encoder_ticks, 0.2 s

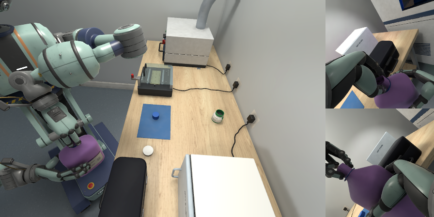R joints 9 40 -40 120 -85 13 -149, 417 -4 128, -12 99 0, 99 12 0, 96, tips 15 -11 123, 21 104 124, 4 105 125, -12 106 122. L joints 109 20 -96 128 71 -97 118, 421 13 230, -1 0 -100, -98 -19 1, 14, tips 14 -30 124, 25 -58 126, 7 -60 125, -10 -43 56. Torso joints 324. Camera 804 54 697, -47 48 -74, 67 74 5
2148,2507,1593,3414,1080,2198,358,96,15,-11,123,21,104,124,4,105,125,-12,106,122,3288,2272,956,3502,2861,945,3389,14,14,-30,124,25,-58,126,7,-60,125,-10,-43,56,324

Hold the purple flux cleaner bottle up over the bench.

2146,2507,1594,3412,1085,2199,352,96,15,-11,123,21,104,125,4,105,125,-13,106,122,3289,2272,957,3502,2862,944,3388,0,18,-55,115,21,-45,121,5,-48,120,-10,-43,56,325
